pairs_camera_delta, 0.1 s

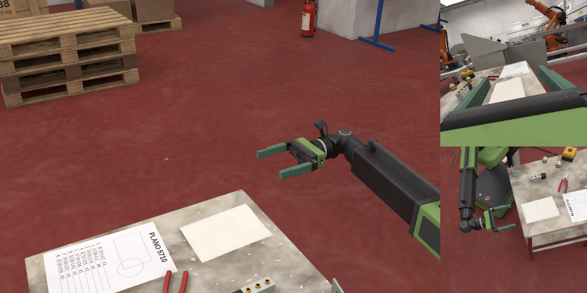R 147 49 1263, -90 25 -37, -44 -43 79, 110. Camera 1611, -3 -86 -50

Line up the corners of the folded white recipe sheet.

done
